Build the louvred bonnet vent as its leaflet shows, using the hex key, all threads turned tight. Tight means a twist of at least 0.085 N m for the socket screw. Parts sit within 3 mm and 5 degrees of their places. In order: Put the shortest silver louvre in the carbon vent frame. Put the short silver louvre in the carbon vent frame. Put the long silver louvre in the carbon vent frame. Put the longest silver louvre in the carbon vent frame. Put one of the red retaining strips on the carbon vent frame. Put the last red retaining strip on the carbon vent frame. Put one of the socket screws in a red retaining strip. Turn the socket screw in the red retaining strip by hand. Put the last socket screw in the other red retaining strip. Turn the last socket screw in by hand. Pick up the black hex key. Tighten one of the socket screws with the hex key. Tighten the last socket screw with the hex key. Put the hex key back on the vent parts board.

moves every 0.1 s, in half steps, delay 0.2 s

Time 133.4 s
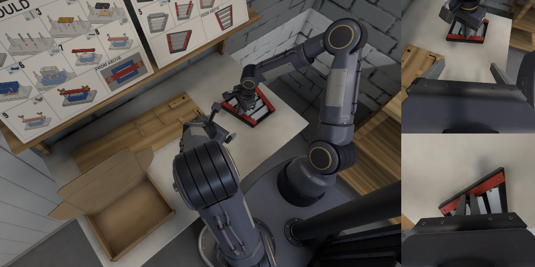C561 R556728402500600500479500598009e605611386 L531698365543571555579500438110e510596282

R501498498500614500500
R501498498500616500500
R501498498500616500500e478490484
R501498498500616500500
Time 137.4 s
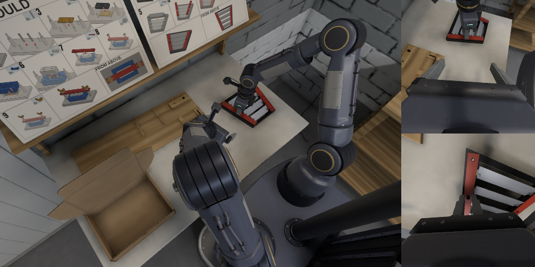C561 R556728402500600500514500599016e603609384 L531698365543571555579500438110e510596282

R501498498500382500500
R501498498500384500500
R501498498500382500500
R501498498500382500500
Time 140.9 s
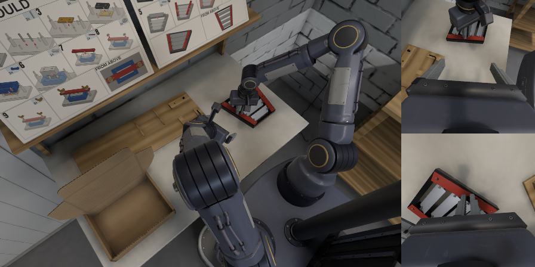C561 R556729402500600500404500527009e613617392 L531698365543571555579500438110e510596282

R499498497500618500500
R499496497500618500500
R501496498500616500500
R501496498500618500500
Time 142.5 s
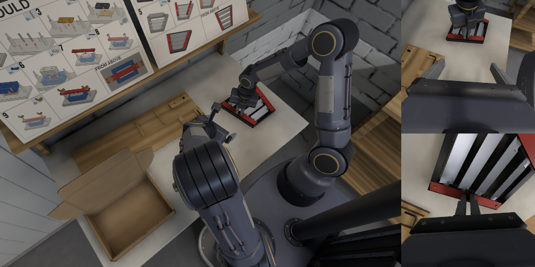C561 R556729402500600499591500458009e591605376 L531698365543571555579500438110e510596282

R501496498500616500500
R501496498501614498500
R501496498501618498500e466498474
R501496498502616501500
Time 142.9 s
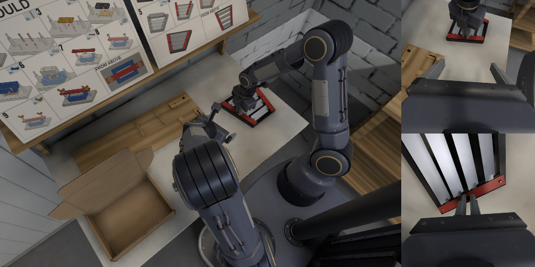C561 R556728402500600499517499401009e584604370 L531698365543571555579500438110e510596282

R501498498502584501500
R501496498500540500507
hold
hold
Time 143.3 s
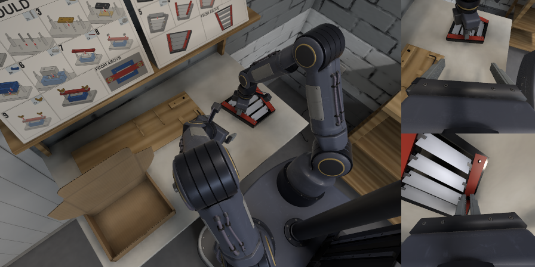C561 R556729402500600500468500405009e579604367 L531698365543571555579500438110e510596282

hold
hold
R501498498500470500500
R501496498500424500500
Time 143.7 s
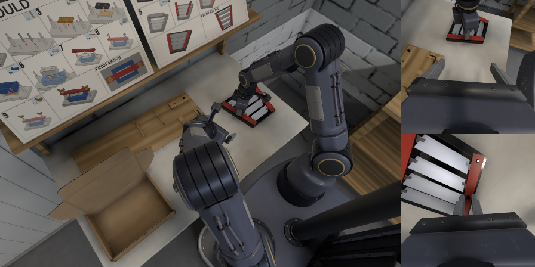C561 R556728402500600500468500405016e580604366 L531698365543571555579500438110e510596282

R503494499500392500500
R503496499500386500500
R501498498500386500500
R501498498500384500500
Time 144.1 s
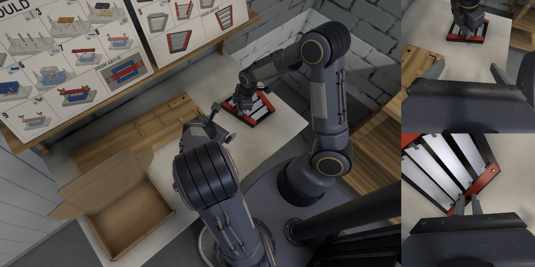C561 R556728402500600500543500410016e585604370 L531698365543571555579500438110e510596282

R501498498500382500500
R501500498500384500500e535508528
R501498498500384500500
R501498498500384500500
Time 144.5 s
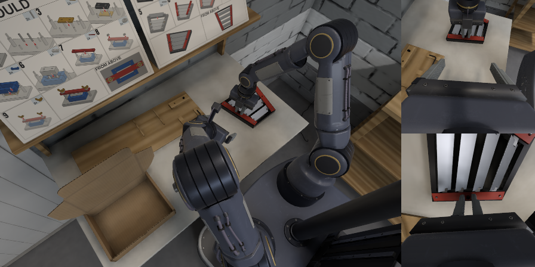C561 R556728402500600500596500474016e592605376 L531698365543571556579500438110e510596282

R501498498500384500500
R501500498500386500500
R501500498500384500500
R501500496500386500500
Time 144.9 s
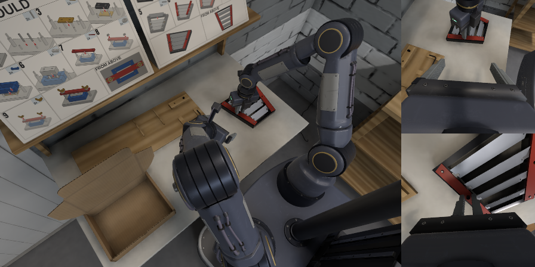C561 R556728402500600500588500547016e598607380 L531698365543571555579500438110e510596282

R501498498500384500500
R501498498500382500500
R501498498500384500500
R501498498500384500500e526520523
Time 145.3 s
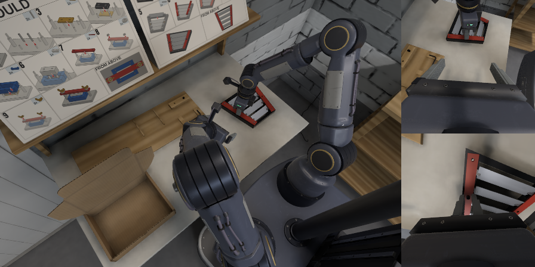C561 R556728402500600500513500599016e604609384 L531698365543571555579500438110e510596282

R501498498501386498500
R501500498500384500500
R501500498500384500500
R501498498500382500500
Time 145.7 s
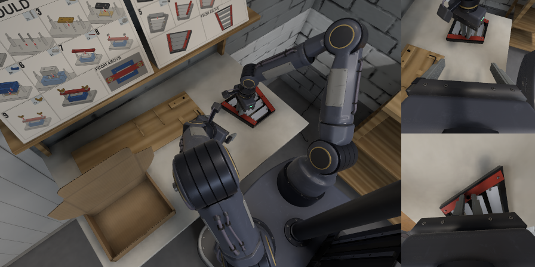C561 R556728402500600500443500582016e609613388 L531698365543571555579500438110e510596282

R501498498500384500500
R501498498500384500500
R501498498500384500500
R501498498500382500500e524526518
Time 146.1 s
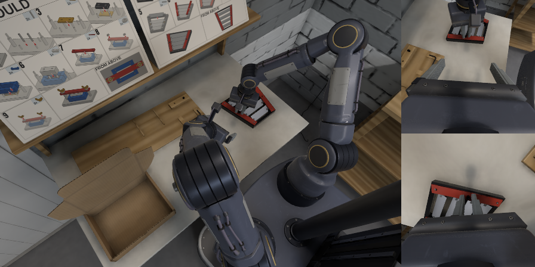C561 R556728402500600500401500512016e613617391 L531698365543571555579500438110e510596282

R499500497500384500500
R501500498500384500500
R501500498500384500500
R501504498499384502500
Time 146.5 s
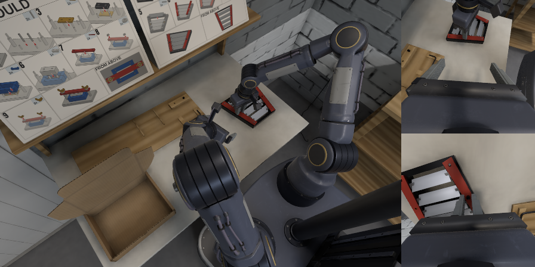C561 R556728402500600500434500425016e617621395 L531698365543571555579500438110e510596282

R499504497499414502500
R499502497500460500500
R501498498
hold
